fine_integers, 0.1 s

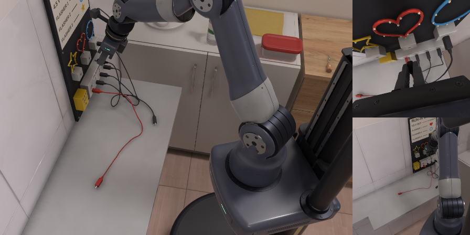R 428 -451 201, 40 -19 -90, -43 -90 0, 11. Base. Camera 458 490 990, -20 -62 -76, -97 25 4
42792,-45084,20066,28957,-6492,6800,1079,0,0,0

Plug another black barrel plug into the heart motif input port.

43446,-45995,20002,28964,-6497,6794,0,-8,1,0
